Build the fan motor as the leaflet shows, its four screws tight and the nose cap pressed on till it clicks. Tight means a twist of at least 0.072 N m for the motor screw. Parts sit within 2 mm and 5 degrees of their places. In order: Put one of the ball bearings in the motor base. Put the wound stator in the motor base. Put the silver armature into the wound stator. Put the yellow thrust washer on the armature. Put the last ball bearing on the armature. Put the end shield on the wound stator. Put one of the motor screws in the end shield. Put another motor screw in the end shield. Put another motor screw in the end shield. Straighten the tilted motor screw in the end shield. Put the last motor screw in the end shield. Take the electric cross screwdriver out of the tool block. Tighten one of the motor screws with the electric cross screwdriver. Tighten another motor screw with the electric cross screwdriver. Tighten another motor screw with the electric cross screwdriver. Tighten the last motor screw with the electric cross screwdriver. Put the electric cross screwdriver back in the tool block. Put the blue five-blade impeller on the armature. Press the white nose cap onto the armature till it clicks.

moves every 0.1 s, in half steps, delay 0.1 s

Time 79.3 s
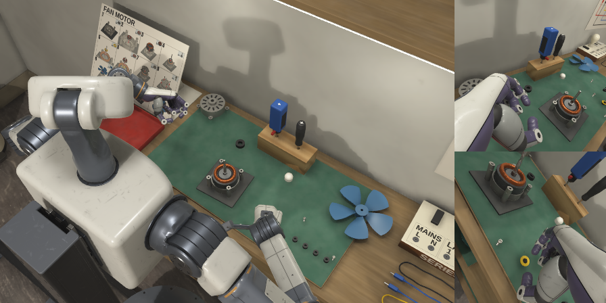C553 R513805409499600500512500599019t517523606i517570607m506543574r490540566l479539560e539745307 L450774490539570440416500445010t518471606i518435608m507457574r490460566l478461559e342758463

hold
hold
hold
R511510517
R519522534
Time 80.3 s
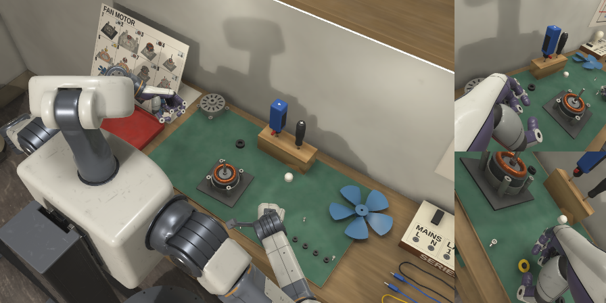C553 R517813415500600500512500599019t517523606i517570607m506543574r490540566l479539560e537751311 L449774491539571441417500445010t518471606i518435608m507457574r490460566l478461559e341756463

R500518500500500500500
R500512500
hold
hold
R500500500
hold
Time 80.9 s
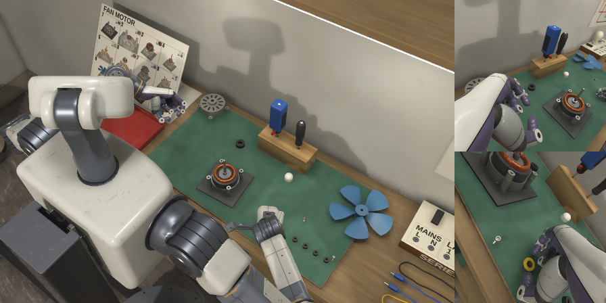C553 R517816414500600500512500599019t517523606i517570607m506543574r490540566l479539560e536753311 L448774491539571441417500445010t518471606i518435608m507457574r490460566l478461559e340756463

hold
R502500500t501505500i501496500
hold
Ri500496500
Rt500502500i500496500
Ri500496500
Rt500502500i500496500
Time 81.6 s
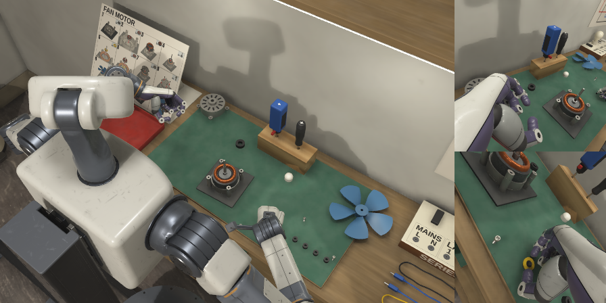C553 R517816414500600500512500599011t517528606i518565607m506543574r490540566l479539560e536753311 L448774491539571441417500445010t518471606i518435608m507457574r490460566l478461559e340756463

Rt500503500i500496500
Rt500504500i500496500
Rt500502500i500498500
Rt500501499i500498499m500500499l500500499
R500502500t501503498i501496498m500500497r500500497l500500498
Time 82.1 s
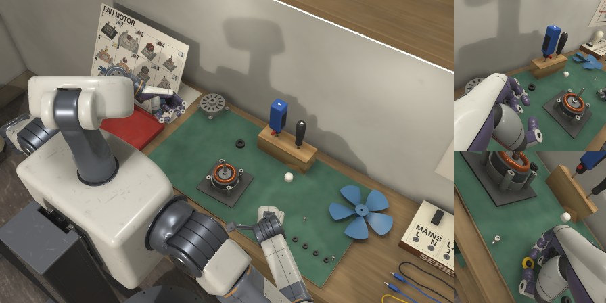C553 R517816414500600500512500599007t517530607i518562608m506543574r490540566l479539560e536753311 L448774491539571441417500445010t518471606i518435608m507457574r490460566l478461559e340756463

Rt501505497i501494497l501500497
Rm500500497r500500497
Rm500500497r500500497l501501497
Rm500500497r500500497
Rm500500497r500500497l500500498
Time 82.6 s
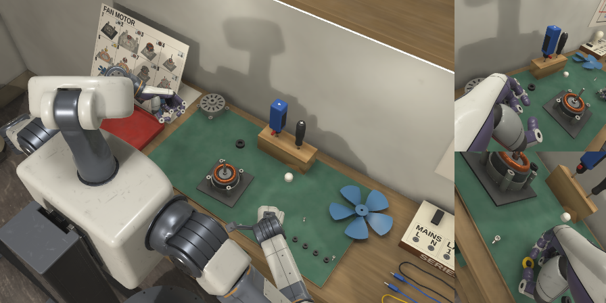C553 R517816414500600500512500599007t518530607i518562608m506543570r490540562l479540556e536753311 L448774491539571441417500445010t518471606i518435608m507457574r490460566l478461559e340756463

Rm500500497r500500497l500500498
hold
Rm500500497r500501497l500501498
hold
hold
R500496500m500501498r500501499l500501498
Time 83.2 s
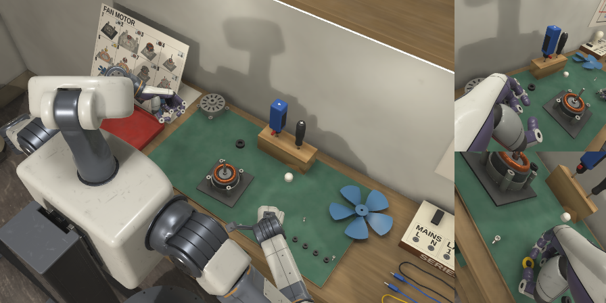C553 R517816414500600500512500599007t518530607i518562608m506543565r490541557l478541552e536753311 L448774491539571441417500445010t518471606i518435608m507457574r490460566l478461559e340756463

R500490500
R500482502
R500476500m500501499r499502499
R500470500
R500472500
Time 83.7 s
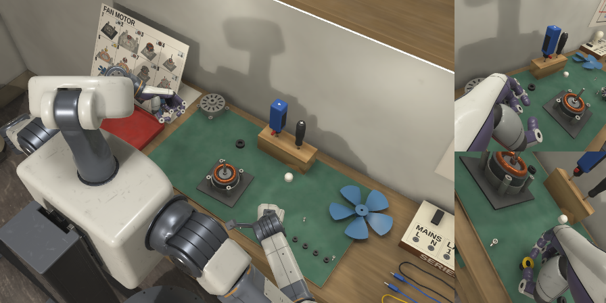C553 R517812414500600500512500599008t518531607i518562608m506545563r490543556l478542551e537752311 L448774491539571441417500445010t518471606i518435608m507457574r490460566l478461559e340756463

R500480500
hold
hold
hold
R495482508
R491464517
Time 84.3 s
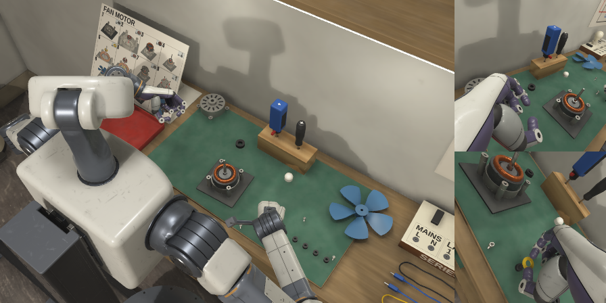C553 R517809414500600500512500599008t518531607i518562608m506545562r490543556l478542551e538750311 L448774491539571441417500445010t518471606i518435608m507457574r490460566l478461559e340756463

R479444534
R468438552
R456434569
R451436578
R447440582
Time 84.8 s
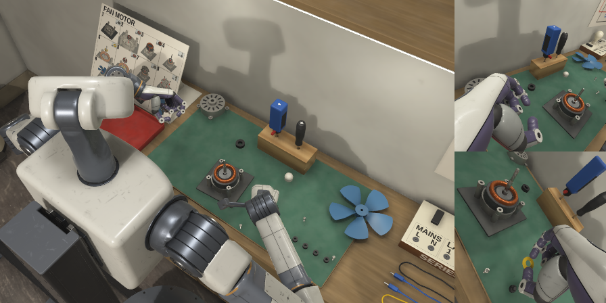C553 R511797424500600500512500599008t518531607i518562608m506545562r490543556l478542551e538757322 L449774490539571441417500445010t518471606i518435608m507457574r490460566l478461559e340756463

R445446586
R442454590
R442464590
R443476588
R449488580
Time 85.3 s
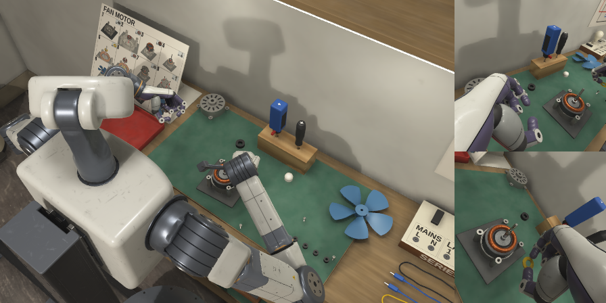C553 R498785444500600500512500599008t518531607i518562608m506545562r490543556l478542551e532769353 L449774491539571441417500445010t518471606i518435608m507457574r490460566l478461559e340756463

R459498563
R470506546
R484508525
hold
hold
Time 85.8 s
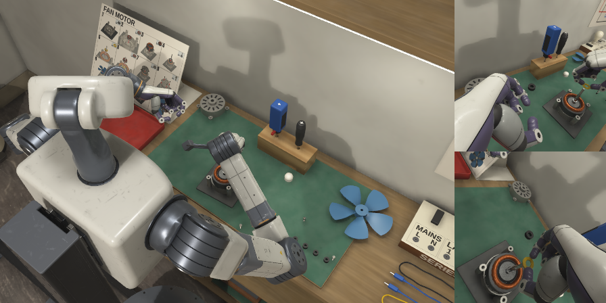C553 R488784459500600500512500599008t518531607i518562608m506545562r490543556l478542551e525771370 L448774491539571441417500445010t518471606i518435608m507457574r490460566l478461559e340756463

hold
R500504498502500498500
R502508498502500496500
R502512498
R502514500t499505497e504498494
